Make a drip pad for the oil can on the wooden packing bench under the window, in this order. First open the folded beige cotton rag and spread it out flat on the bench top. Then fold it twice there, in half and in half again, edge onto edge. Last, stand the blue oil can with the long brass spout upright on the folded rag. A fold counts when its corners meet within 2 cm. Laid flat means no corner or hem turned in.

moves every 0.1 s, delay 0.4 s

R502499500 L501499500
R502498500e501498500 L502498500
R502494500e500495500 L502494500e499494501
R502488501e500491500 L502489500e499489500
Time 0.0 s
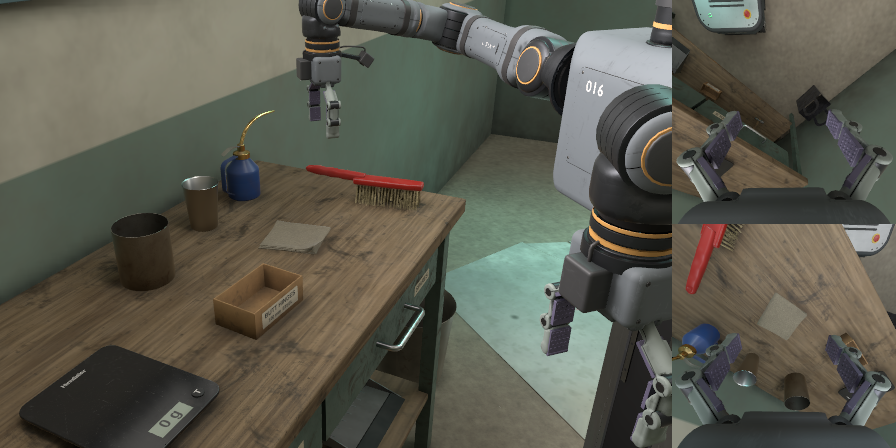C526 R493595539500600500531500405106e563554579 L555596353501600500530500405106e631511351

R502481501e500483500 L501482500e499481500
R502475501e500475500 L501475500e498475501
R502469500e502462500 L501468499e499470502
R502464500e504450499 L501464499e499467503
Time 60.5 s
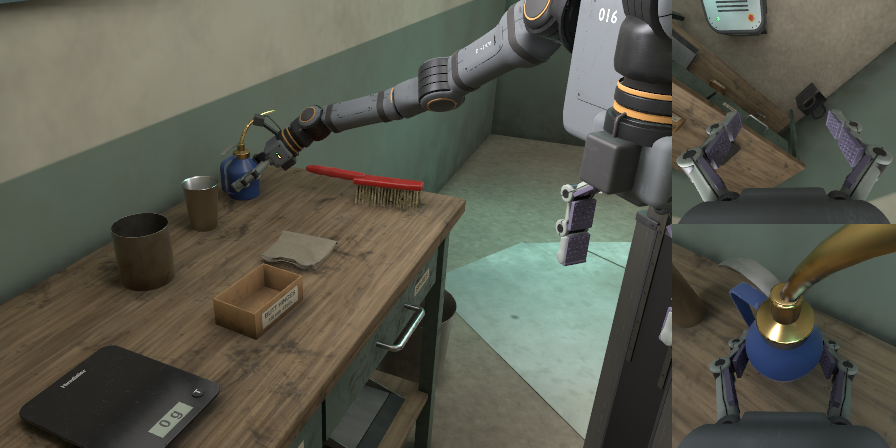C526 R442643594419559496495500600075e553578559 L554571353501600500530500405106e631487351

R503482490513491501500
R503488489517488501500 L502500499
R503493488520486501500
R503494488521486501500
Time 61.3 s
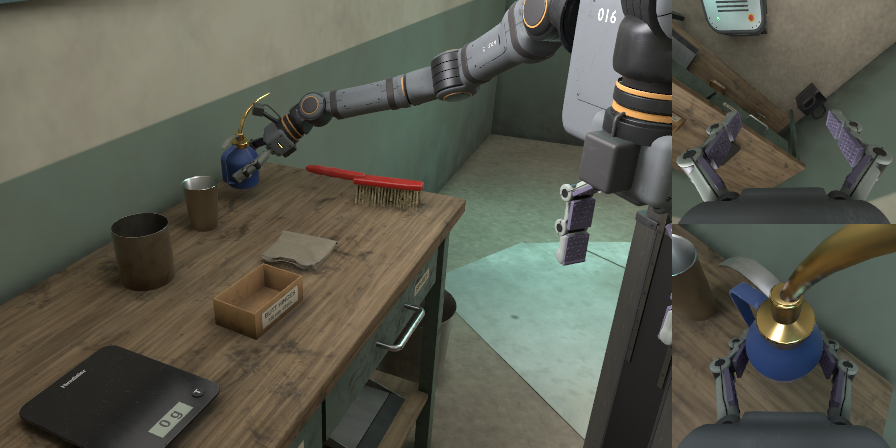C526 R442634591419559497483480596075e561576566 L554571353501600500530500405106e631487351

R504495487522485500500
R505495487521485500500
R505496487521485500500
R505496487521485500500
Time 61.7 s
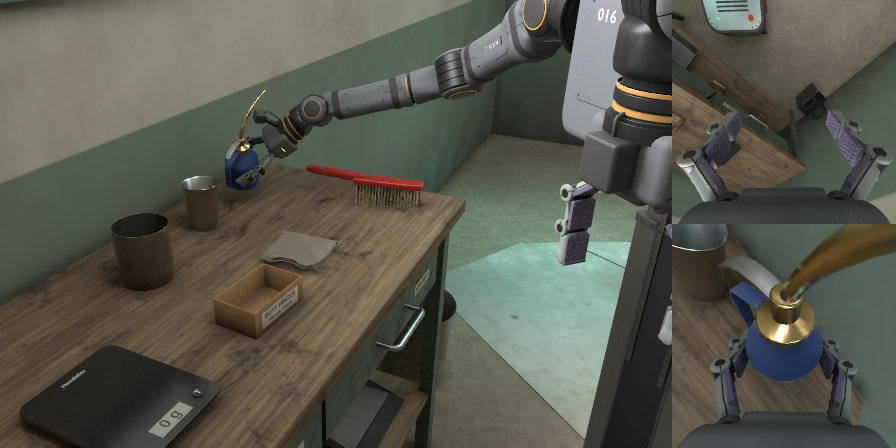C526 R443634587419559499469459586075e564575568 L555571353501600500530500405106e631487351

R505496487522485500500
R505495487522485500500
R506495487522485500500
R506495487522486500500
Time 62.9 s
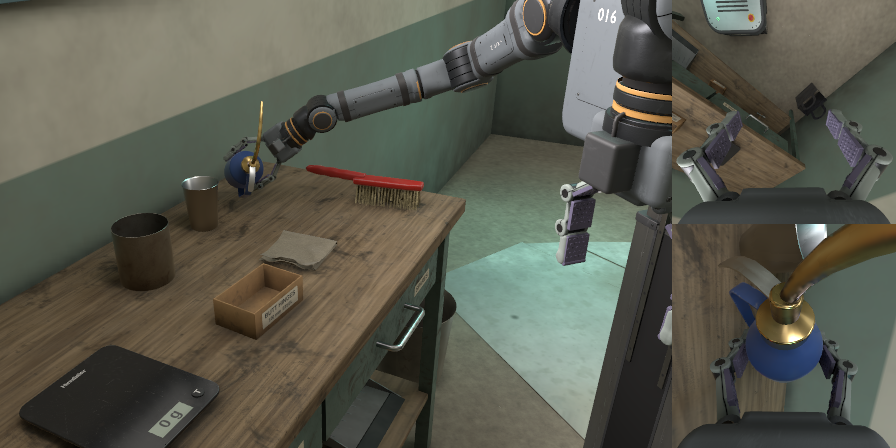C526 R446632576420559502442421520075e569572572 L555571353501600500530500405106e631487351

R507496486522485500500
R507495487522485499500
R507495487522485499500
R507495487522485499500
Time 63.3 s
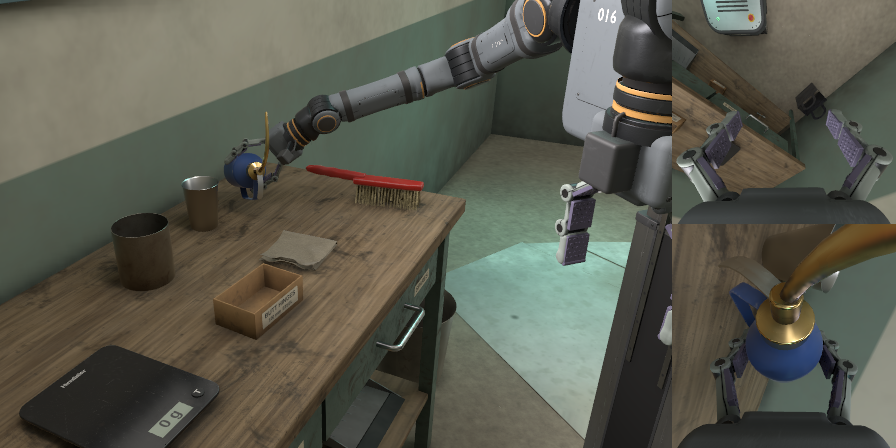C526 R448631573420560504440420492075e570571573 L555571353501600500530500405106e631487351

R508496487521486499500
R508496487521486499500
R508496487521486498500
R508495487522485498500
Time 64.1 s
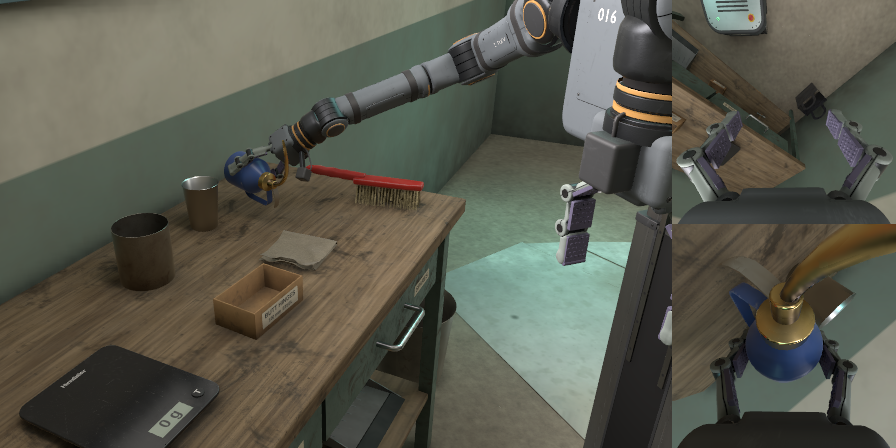C526 R451630565420560507448438441075e572569574 L555571353501600500530500405106e631487351

R508496487522485498500
R508496488521485498500
R508496487521485498500
R508496488521485498500
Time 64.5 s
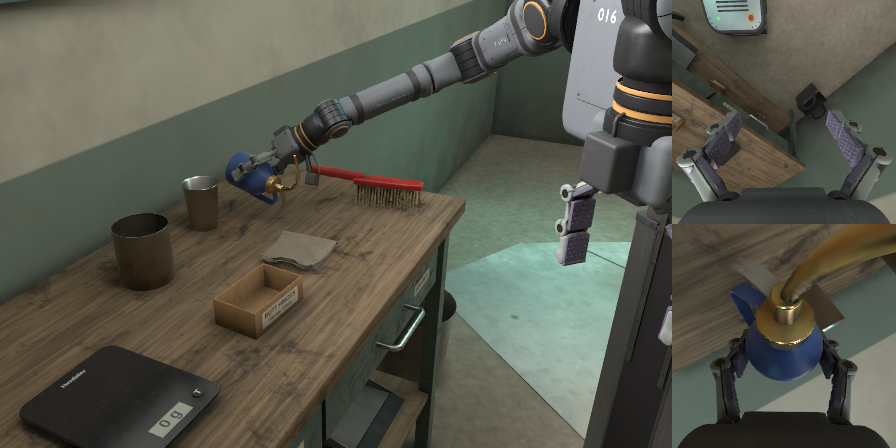C526 R453630561420560508458455421075e573568575 L555571353501600500530500405106e631487351

R508496487522485498500
R509497488522486498500
R509497488522485498500
R509497488522486497500
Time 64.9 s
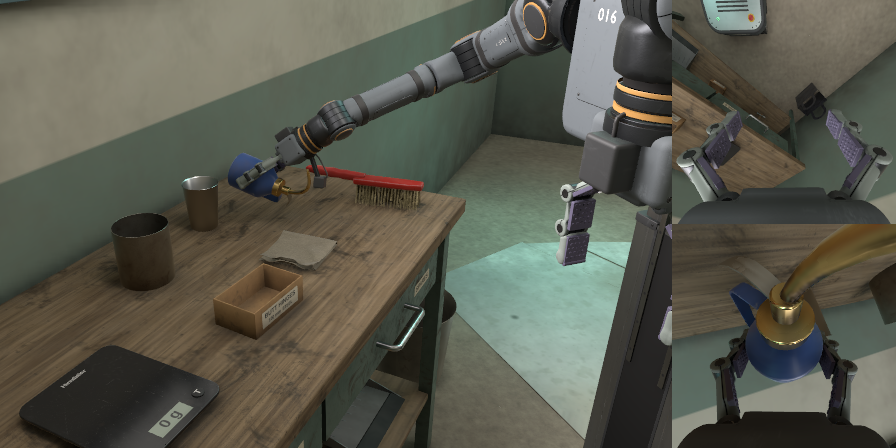C526 R454629558420560509471475408075e573568575 L555571353501600500530500405106e631487351

R508496488521485497500
R508496488521485497500
R508496488521485497500
R508497488522485497500
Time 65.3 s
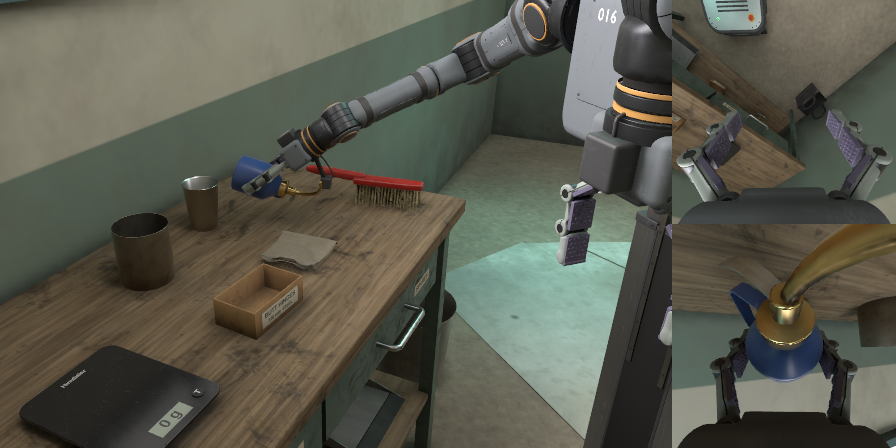C526 R457629554420560510486498401075e574569575 L555571353501600500530500405106e631487351

R508497488522485497500
R508497488522486497500
R508497489521486497500
R508497488521485497500
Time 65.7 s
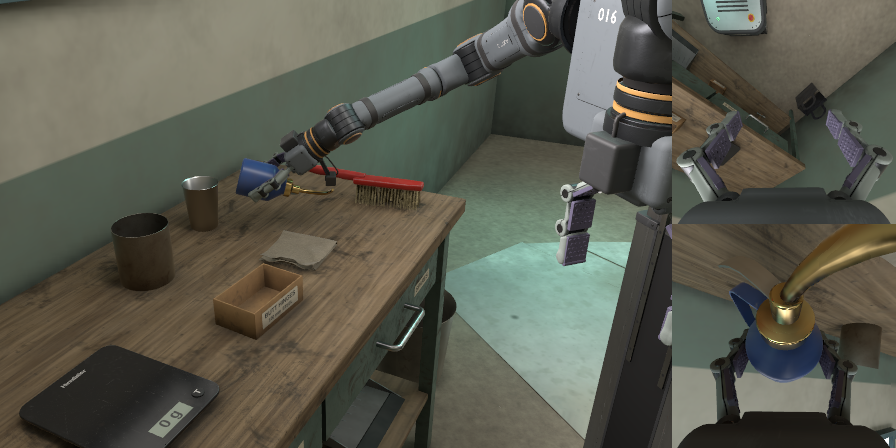C526 R459629551421560511502520402075e575569575 L555571353501600500530500405106e631487351

R509497489521485497500
R509497489521485497500
R509497489521485497500
R508497489522485497500
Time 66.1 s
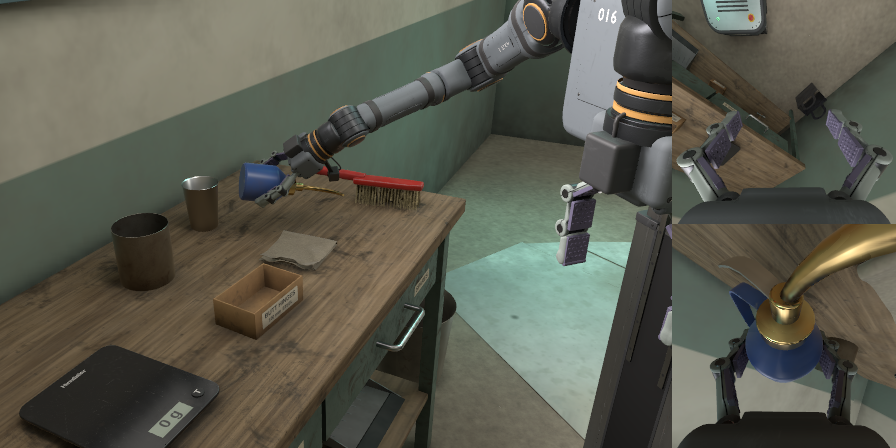C526 R460628547421560513517542411075e576572574 L555571353501600500530500405106e631487351

R508497489522485496500
R508498489522486496500
R508498489521486496500
R508498489521486496500
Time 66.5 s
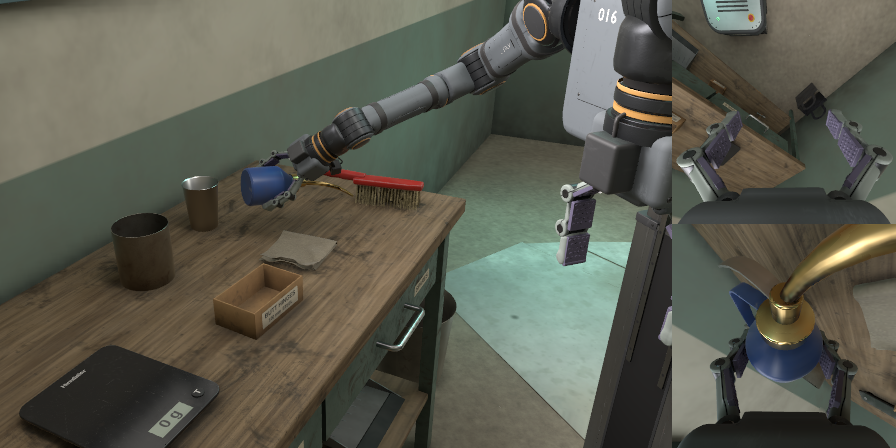C526 R463628544421560514532559426075e577574573 L555571353501600500530500405106e631487351

R508498490521485496500
R508498490521485496500
R508498490521485496500
R509498490522485496500
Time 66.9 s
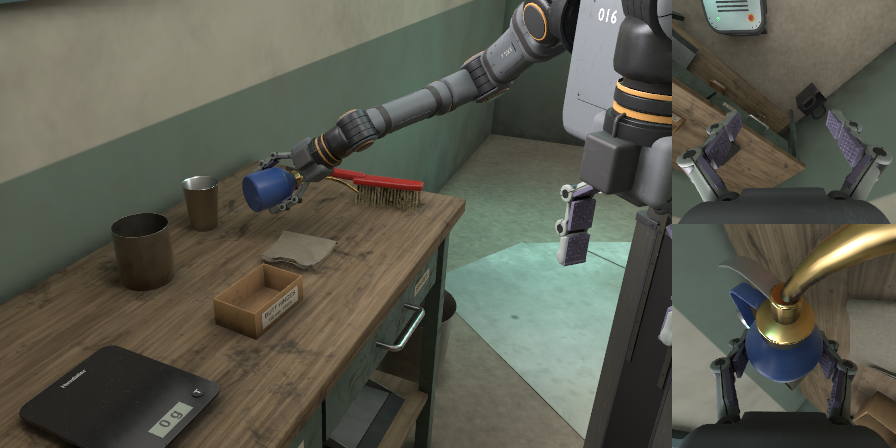C526 R465628540421560516545572447075e579577571 L555571353501600500530500405106e631487351

R508498490522485496500
R508498490520486496500
R506498493515490497500
hold
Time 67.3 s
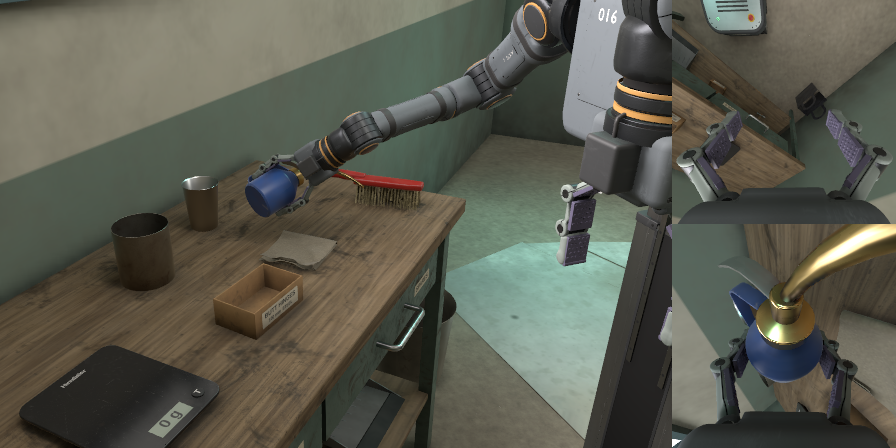C526 R467628538422560517554579472075e580580569 L555571353501600500530500405106e631487351

hold
hold
hold
hold
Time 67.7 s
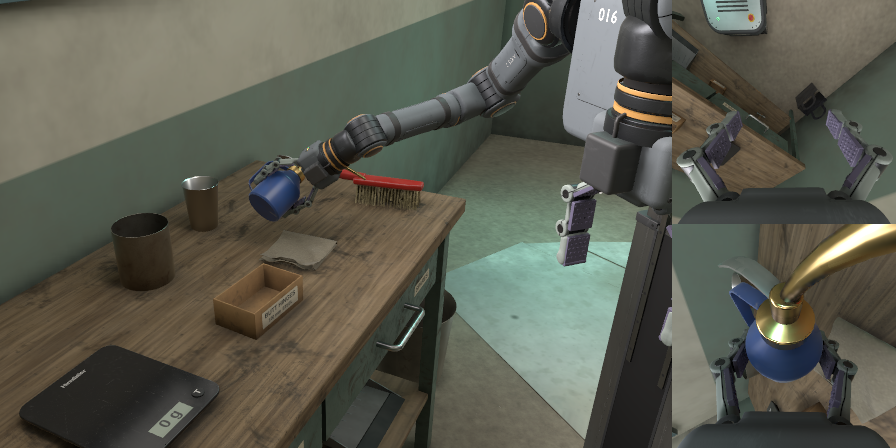C526 R468628535422560518560580496075e582584567 L555571353501600500530500405106e631487351

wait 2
R504498497507495499500
R506498495513490498500
R508498492518486496500
R508498491520485496500
R508499491521485495500
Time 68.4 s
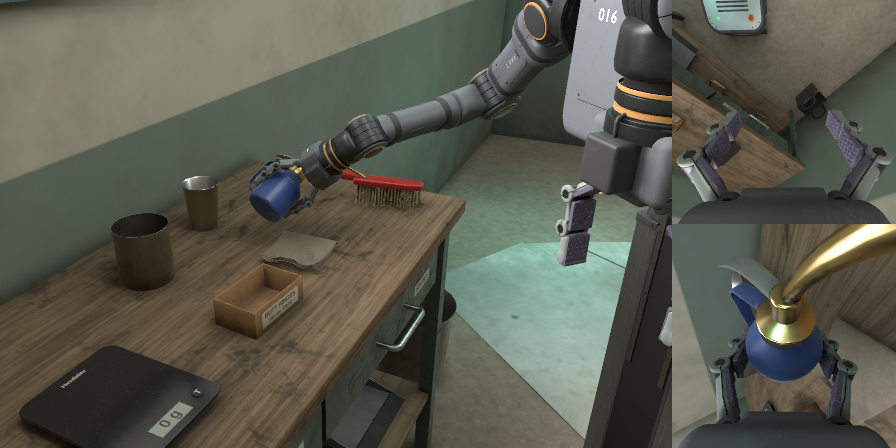C526 R468628535422560518560580498075e582585566 L555571353501600500530500405106e631487351

R508499491521485495500
R508499491521486495500
R508498491521486495500
R508498492521486496500
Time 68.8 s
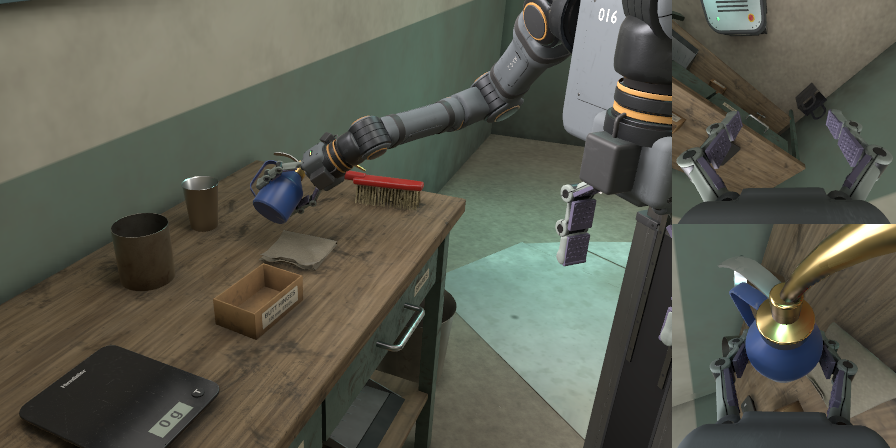C526 R470628532422559518562576520075e583586565 L555571353501600500530500405106e631487351

R508498492521485496500
R508499492521485495500
R508499492521485495500
R508499492521485495500
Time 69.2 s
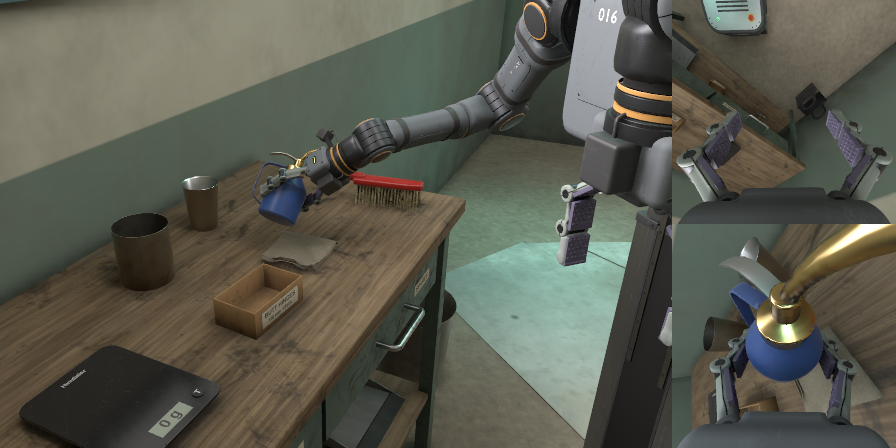C526 R472629530422560519562567542075e585590562 L555571353501600500530500405106e631487351

R508498492521485495500
R508498493522486495500
R508498493521486494500
R508498493521486494500
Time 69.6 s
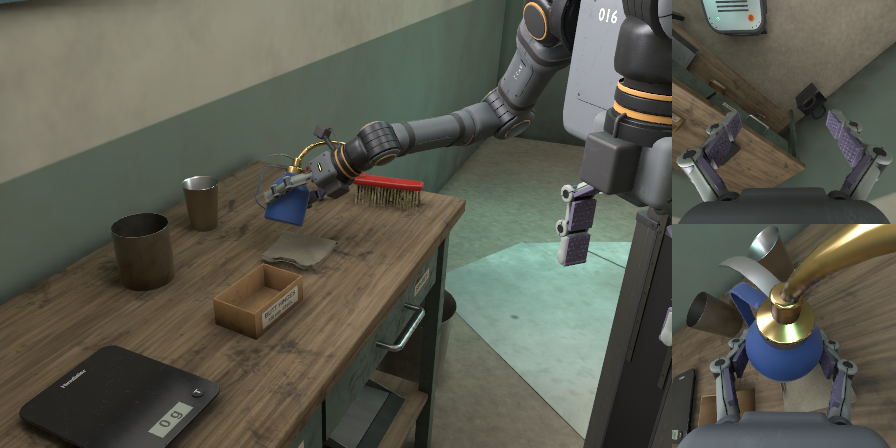C526 R474629527422559521555549567075e588593559 L555571353501600500530500405106e631487351

R508498493521486494500
R507500493520486495500
R507502494519487495500
R506509495515489496500
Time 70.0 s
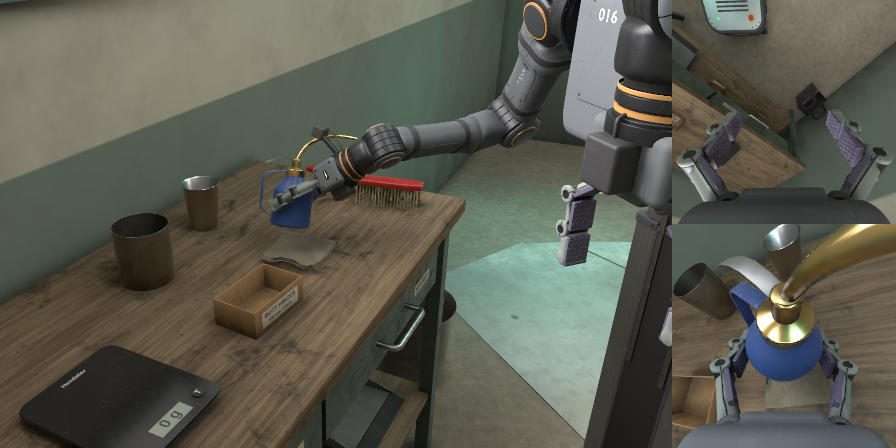C526 R476629525422559522546529584075e590596555 L555571353501600500530500405106e631487351

R505515497511492497500
R503523498
R502527499
R502527500501499500500
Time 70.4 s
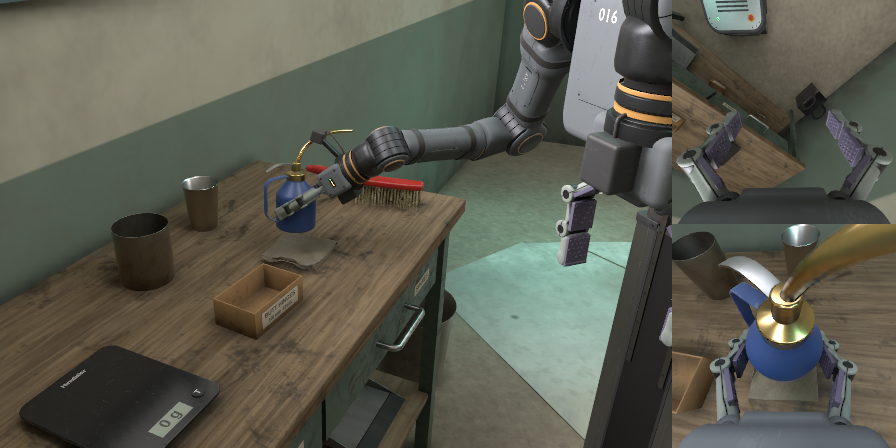C526 R478629523423559524534508594075e592599551 L555571353501600500530500405106e631487351

R502523500
R502516500
R502510500
hold
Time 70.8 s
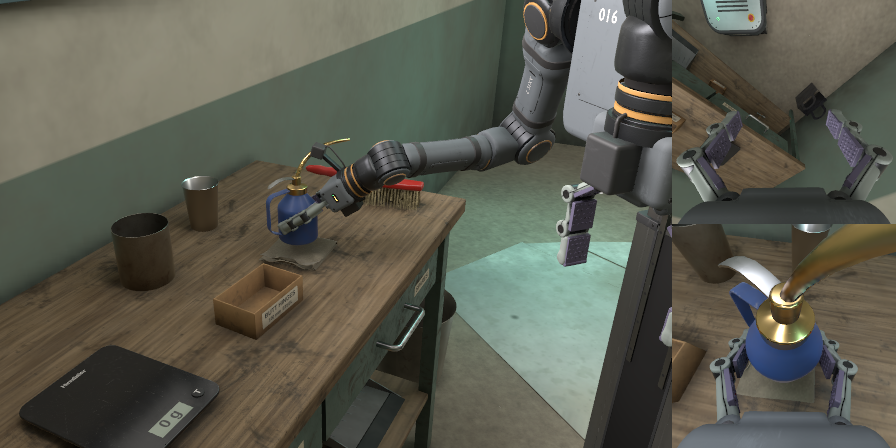C526 R479636522423559524530500596075e595602546 L555571353501600500530500405106e631487351

hold
hold
hold
hold
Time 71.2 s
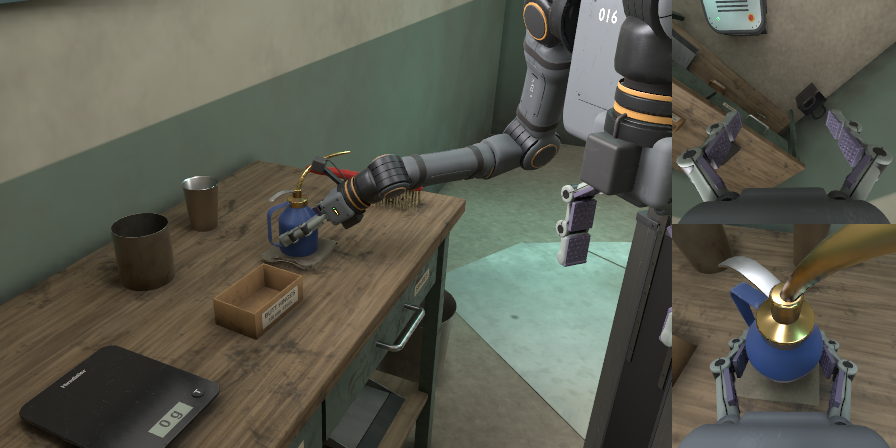C526 R479642522422559524529500596075e597603543 L555571353501600500530500405106e631487351

hold
R501498501
R500498501
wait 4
R501499500
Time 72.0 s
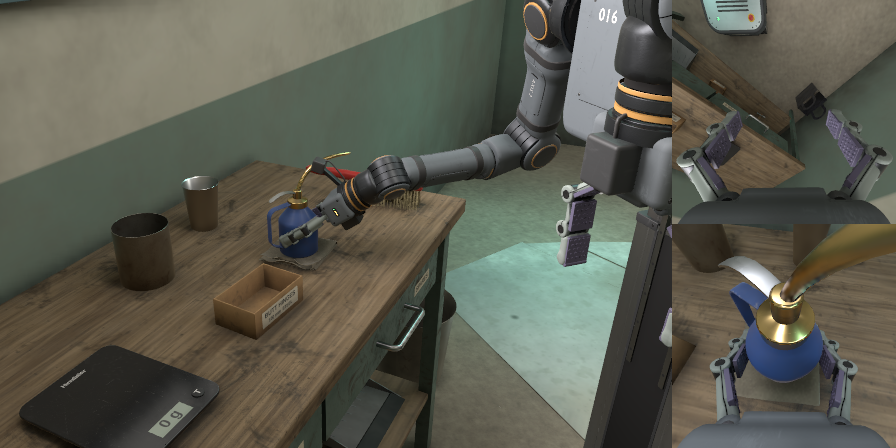C526 R479642523422559524529500596075e597603543 L555571353501600500530500405106e631487351

R501500500
hold
R501500501501500500531
R501500501
hold
R501500501500500500500
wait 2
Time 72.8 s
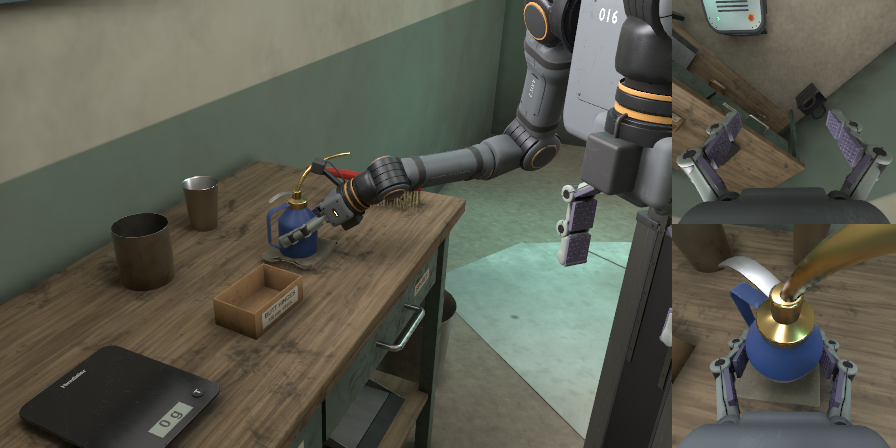C526 R478642523422558524529500596075e597603542 L555571353501600500530500405106e631487351

hold
R501499500
hold
R504496499
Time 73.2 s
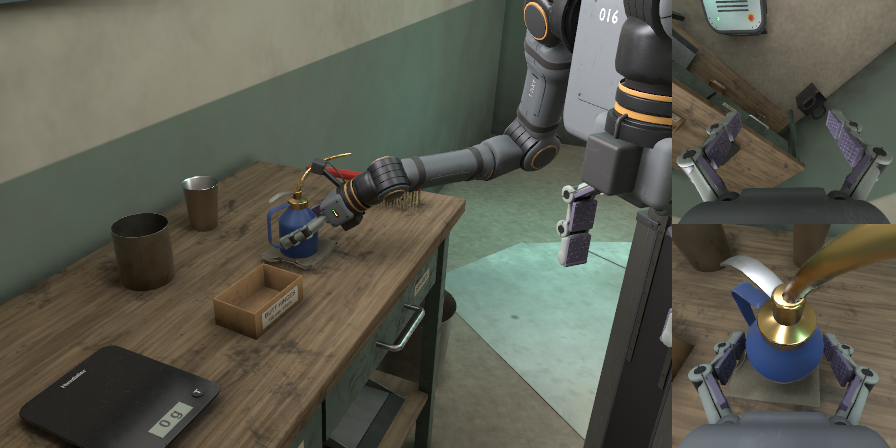C526 R478642523422558524529500596103e597604542 L555572353501600500530500405106e631487351

R508492498
R515487496
R522483495
R529478493
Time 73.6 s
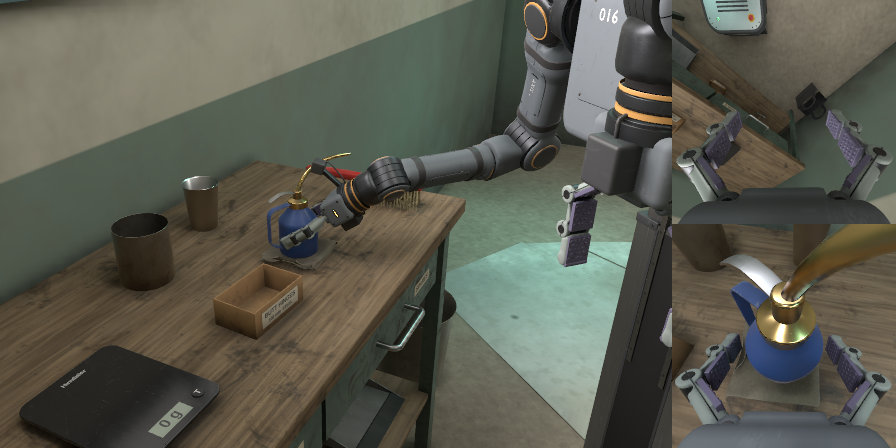C526 R479642523422558524529500596106e597604542 L555572353501600500530500405106e631487351

R533475491
R535473490
R536473490
R531476492
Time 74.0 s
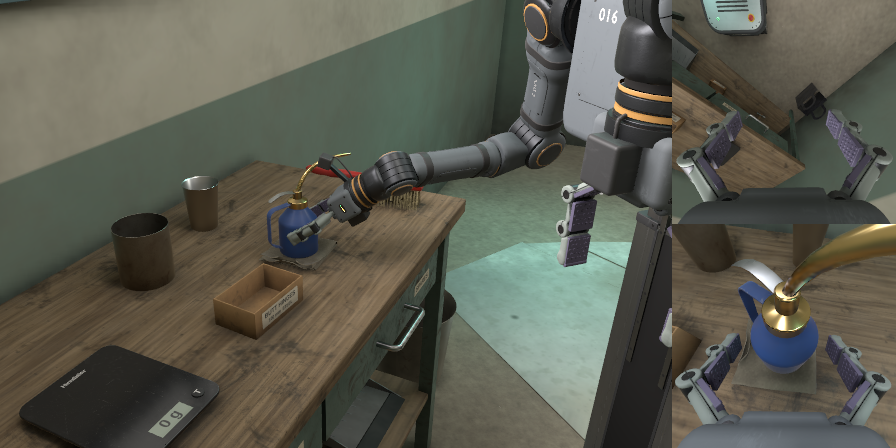C526 R483639521422558524529500596106e599603543 L555572353501600500530500405106e631487351

R524481494
R515488497
hold
hold
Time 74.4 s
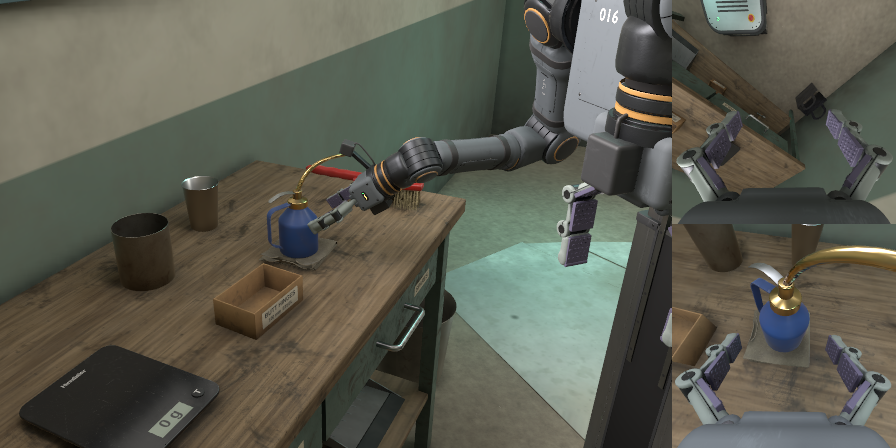C526 R493631518422558524529500596106e607601544 L555572353501600500530500405106e631487351

hold
hold
hold
hold
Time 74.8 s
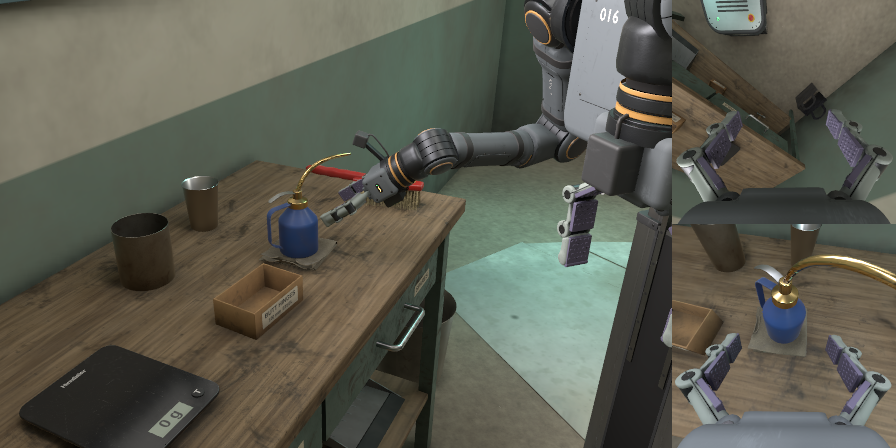C526 R498627517422558524529500596106e612600544 L555572353501600500530500405106e631487351

R501500500
hold
hold
hold
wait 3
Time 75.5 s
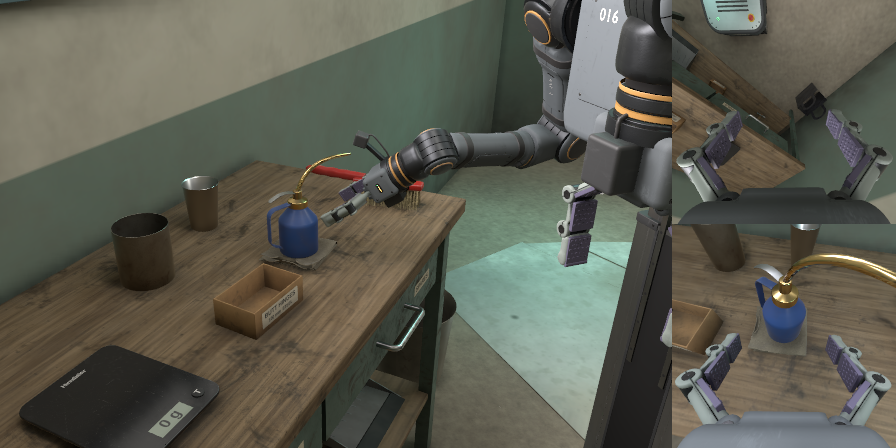C526 R498628517422558524529500596106e613600543 L555572353501600500530500405106e631487351

hold
hold
hold
hold
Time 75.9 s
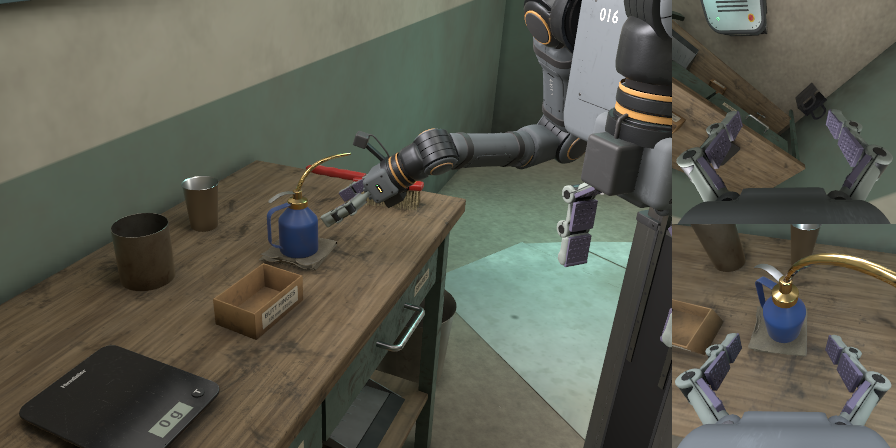C526 R498628517422558524529500596106e613600543 L555572353501600500530500405106e631487351

hold
hold
hold
hold
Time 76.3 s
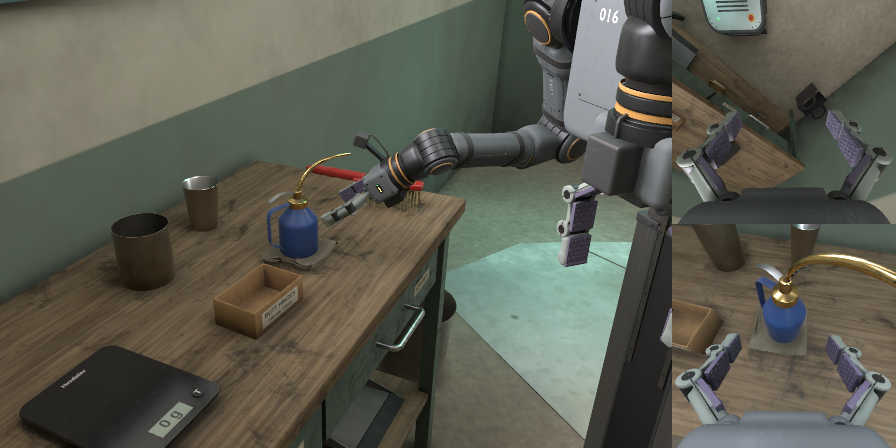C526 R498628517422558524529500596106e613600543 L555572353501600500530500405106e631487351

done
